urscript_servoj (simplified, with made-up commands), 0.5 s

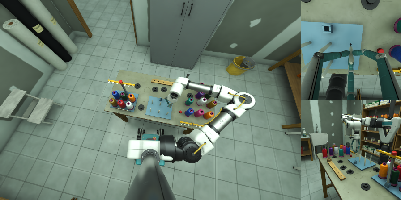R joints 110 53 -114 122 -87 76 13, 392 -170 109, 0 0 -100, -60 -80 0, 6, tips 0 -10 199, 9 5 199, -7 5 200. Torso joints 338. Base. Camera 72 -7 1038, 36 2 -93, 3 -100 0
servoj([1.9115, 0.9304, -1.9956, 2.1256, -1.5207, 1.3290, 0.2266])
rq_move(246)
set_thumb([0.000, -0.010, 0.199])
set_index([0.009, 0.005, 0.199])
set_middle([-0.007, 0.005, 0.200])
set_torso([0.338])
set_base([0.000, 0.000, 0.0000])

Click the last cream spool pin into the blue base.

servoj([1.8703, 0.9093, -2.0074, 2.0810, -1.5300, 1.3119, 0.2041])
rq_move(255)
set_thumb([0.000, 0.002, 0.195])
set_index([-0.007, -0.005, 0.192])
set_middle([0.009, -0.004, 0.192])
set_base([0.000, 0.000, 0.0001])
